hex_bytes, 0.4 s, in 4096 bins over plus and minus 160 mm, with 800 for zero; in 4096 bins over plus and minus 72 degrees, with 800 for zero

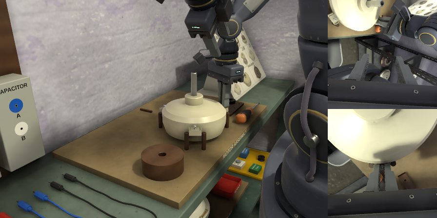R 172 312 835, 0 100 0, -45 0 89, 8. L 121 102 664, 37 74 56, 41 -67 62, 50. Base. Camera 405, -1 37 93, 100 3 0

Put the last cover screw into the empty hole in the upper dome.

800800800800800800D678008008008008008008CA800800800
